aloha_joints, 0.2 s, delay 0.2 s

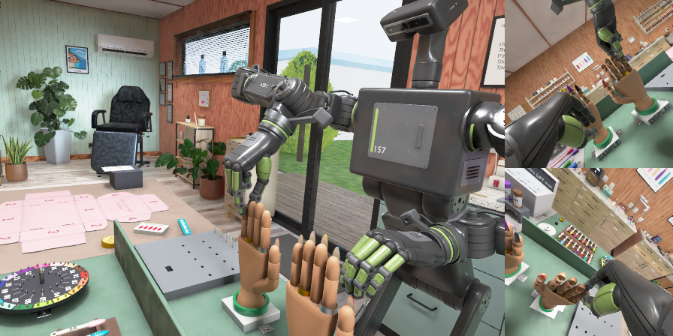R joints 102 19 -99 98 64 -80 86, 528 -15 1021, -1 -1 -100, 100 -6 -1, 0, tips 14 38 123, 18 57 126, 7 45 63, -10 43 56, -22 41 51. L joints 37 68 -72 135 -29 -49 93, 451 177 940, 63 -19 -75, -72 21 -66, 8, tips 15 -36 124, 21 -58 125, 4 -58 125, -12 -58 122, -28 -60 109. Torso joints 425. Camera 858 461 1218, -57 -80 -21, -82 57 6
[0.644, 1.184, -1.263, 2.348, -0.505, -0.859, 1.616, 0.08, 0.015, -0.036, 0.124, 0.021, -0.058, 0.125, 0.004, -0.058, 0.125, -0.012, -0.058, 0.122, -0.028, -0.060, 0.109, 1.784, 0.335, -1.723, 1.709, 1.116, -1.391, 1.501, 0.00, 0.014, 0.038, 0.123, 0.018, 0.057, 0.126, 0.007, 0.045, 0.063, -0.010, 0.043, 0.056, -0.022, 0.041, 0.051, 0.425]

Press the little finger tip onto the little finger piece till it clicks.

[0.643, 1.187, -1.263, 2.351, -0.507, -0.860, 1.617, 0.08, 0.015, -0.035, 0.124, 0.021, -0.059, 0.125, 0.004, -0.058, 0.126, -0.012, -0.058, 0.122, -0.028, -0.060, 0.109, 1.784, 0.333, -1.722, 1.713, 1.117, -1.396, 1.502, 0.14, 0.015, 0.026, 0.124, 0.015, 0.068, 0.125, 0.007, 0.042, 0.067, -0.010, 0.043, 0.060, -0.022, 0.040, 0.055, 0.425]
